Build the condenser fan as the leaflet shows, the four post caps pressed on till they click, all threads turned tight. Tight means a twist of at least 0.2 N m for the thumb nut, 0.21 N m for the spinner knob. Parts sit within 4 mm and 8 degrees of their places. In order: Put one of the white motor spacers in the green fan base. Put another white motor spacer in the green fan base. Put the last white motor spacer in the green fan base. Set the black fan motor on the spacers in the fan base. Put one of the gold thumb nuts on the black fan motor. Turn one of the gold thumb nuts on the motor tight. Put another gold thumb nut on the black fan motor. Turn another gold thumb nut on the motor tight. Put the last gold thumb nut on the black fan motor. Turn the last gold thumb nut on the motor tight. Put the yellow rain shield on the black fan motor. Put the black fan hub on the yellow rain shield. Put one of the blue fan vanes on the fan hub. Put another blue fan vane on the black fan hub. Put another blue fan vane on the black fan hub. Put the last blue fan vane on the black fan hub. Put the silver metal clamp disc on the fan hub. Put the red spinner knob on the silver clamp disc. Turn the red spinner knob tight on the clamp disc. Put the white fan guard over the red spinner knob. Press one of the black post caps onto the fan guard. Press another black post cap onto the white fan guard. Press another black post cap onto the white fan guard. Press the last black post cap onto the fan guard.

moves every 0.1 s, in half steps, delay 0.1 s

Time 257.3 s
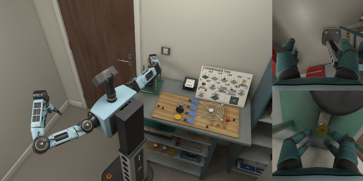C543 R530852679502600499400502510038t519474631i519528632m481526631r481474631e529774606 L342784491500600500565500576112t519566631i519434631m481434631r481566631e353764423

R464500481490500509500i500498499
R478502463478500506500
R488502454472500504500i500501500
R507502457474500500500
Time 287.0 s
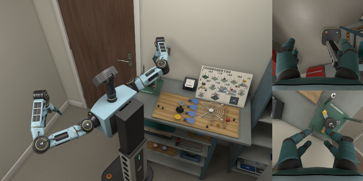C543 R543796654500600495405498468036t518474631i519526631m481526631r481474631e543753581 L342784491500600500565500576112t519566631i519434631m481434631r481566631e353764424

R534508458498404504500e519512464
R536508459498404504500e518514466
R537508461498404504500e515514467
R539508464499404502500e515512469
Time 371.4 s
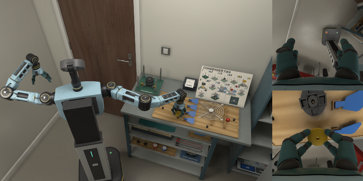C543 R574845546500600500588500453033t519475630i519525631m481524631r481476630e504781517 L295784593500600500599500517112t519566631i519434631m481434631r481566631e259764534

hold
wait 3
R497476501
R494452509
R484422528
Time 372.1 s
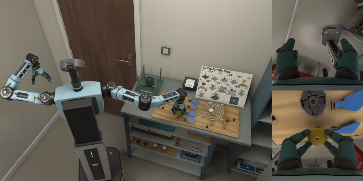C543 R574843546500600500588500453033t519475630i519525631m481524631r481476630e504779517 L295784593500600500599500517112t519566631i519434631m481434631r481566631e259764534

R473406551e498468495
R458402582e499472502
R446408605
R438422621
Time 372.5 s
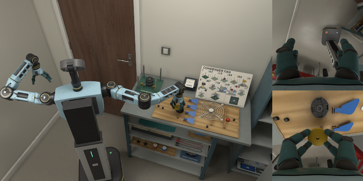C543 R570828555501600500588499453033t519475630i519525631m481524631r481476630e504774517 L295784592500600500599500517112t519566631i519434631m481434631r481566631e259764534

R431432632
R429444637e522486548
R426452638e523494555
R425458642502498501500
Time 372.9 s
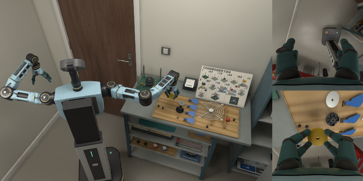C543 R559817577501600500588499453033t519475630i519525631m481524631r481476630e507771523 L295785593500600500599500517112t519566631i519434631m481434631r481566631e259764534

R425462642
R427466643
R427466641e521502597
R425468642e517508611
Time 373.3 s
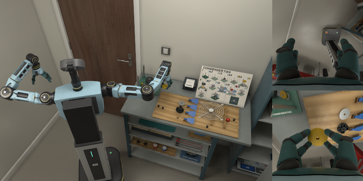C543 R547811601501600500589499454033t519475630i519525631m481524631r481476630e511770537 L295784593500600500599500517112t519566631i519434631m481434631r481566631e259764534

R425470642
R425476642
R425484640501500498500
R425496640
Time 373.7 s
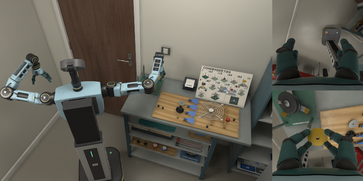C543 R535806624500600500589500454033t519475630i519525631m481524631r481476630e512772557 L295784593500600500599500517112t519566631i519434631m481434631r481566631e259764534

R427510637
R436536621
R447558597
R465568564
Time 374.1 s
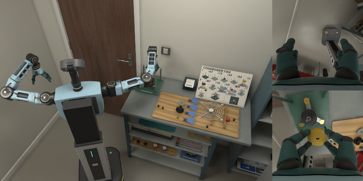C543 R524809647501600499589499453033t519475630i519525631m481524631r481476630e507775576 L295785593500600500599500517112t519566631i519434631m481434631r481566631e259764534

R482566534e492510519
R493546512e498504504
Re503498499
R501508498
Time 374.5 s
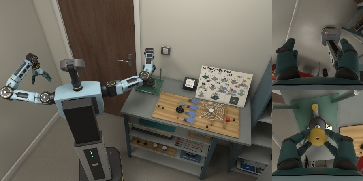C543 R520819653501600499589499454033t519475630i519525631m481524631r481476630e506776579 L295784593500600500599500517112t519566631i519434631m481434631r481566631e259764534

hold
hold
hold
hold
hold
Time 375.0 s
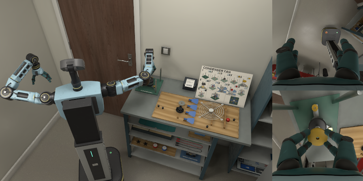C543 R520820653501600500589499454033t519475630i519525631m481524631r481476630e506776579 L295784593500600500599500517112t519566631i519434631m481434631r481566631e259764534

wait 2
Rt500522492i500464482
R499502497
R498510495
R498516495
R498520495
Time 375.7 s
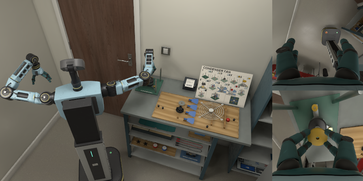C543 R520821653501600500589499454033t520475630i519525631m481524631r481476630e506776578 L295785593500600500599500517112t519566631i519434631m481434631r481566631e259764534

R498520495
R499518497
R499514497
R499512497502502501500
